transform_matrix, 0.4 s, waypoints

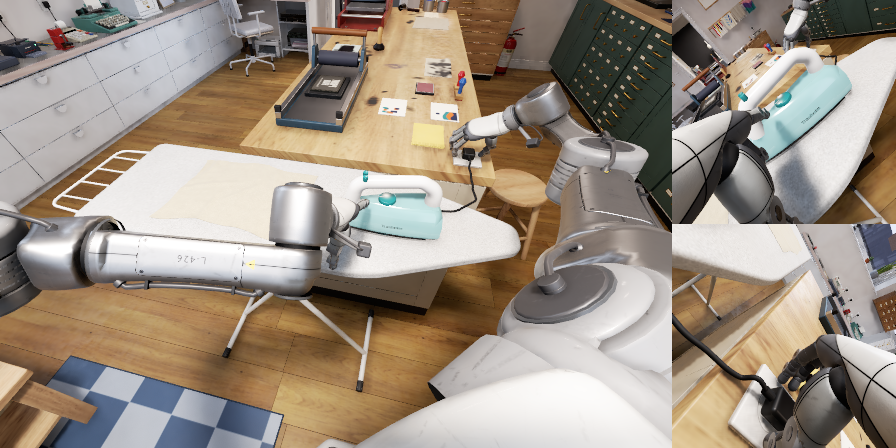R 571 -809 908, 28 -27 -92, 71 70 1, 59, tips 12 13 134, 25 89 136, 6 88 135, -11 90 131. L 436 -262 952, 5 -7 -100, -59 80 -9, 78, tips 11 -2 134, 29 -155 105, 5 -38 78, -10 -36 73. Camera 122 -46 1412, 59 -37 -72, -53 -85 0
right matrix: -0.648 0.709 0.279 0.571 0.657 0.705 -0.268 -0.809 -0.386 0.010 -0.922 0.908; gripper: 0.059; thumb: 0.012 0.013 0.134; index: 0.025 0.089 0.136; middle: 0.006 0.088 0.135; ring: -0.011 0.090 0.131
left matrix: -0.804 -0.593 0.049 0.436 -0.595 0.801 -0.071 -0.262 0.003 -0.086 -0.996 0.952; gripper: 0.078; thumb: 0.011 -0.002 0.134; index: 0.029 -0.155 0.105; middle: 0.005 -0.038 0.078; ring: -0.010 -0.036 0.073

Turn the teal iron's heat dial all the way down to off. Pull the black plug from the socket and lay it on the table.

right matrix: -0.650 0.709 0.275 0.571 0.655 0.705 -0.272 -0.809 -0.387 0.003 -0.922 0.906; gripper: 0.048; thumb: 0.013 0.018 0.134; index: 0.025 0.084 0.136; middle: 0.006 0.081 0.135; ring: -0.011 0.082 0.131
left matrix: -0.804 -0.593 0.048 0.436 -0.595 0.801 -0.069 -0.262 0.003 -0.084 -0.996 0.952; thumb: 0.010 -0.002 0.134; ring: -0.011 -0.036 0.073
